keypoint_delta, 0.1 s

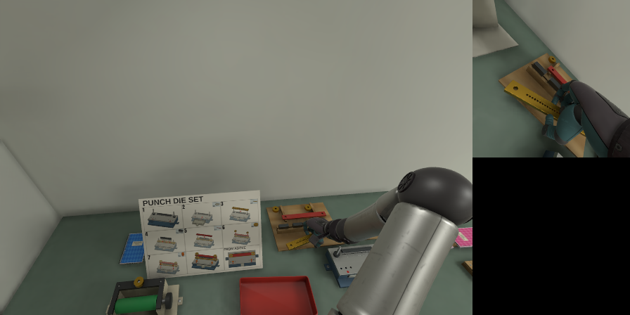R 294 804 510, 0 100 0, -33 0 94, 11, tips 18 29 107, 18 66 108, 6 45 63, -10 43 55, -22 42 51. Base. Camera 846, 0 61 79, 100 0 0

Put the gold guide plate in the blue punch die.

R507434497497499510505500490t501511495i502490494m500500500r500500500l501499500 B500500500
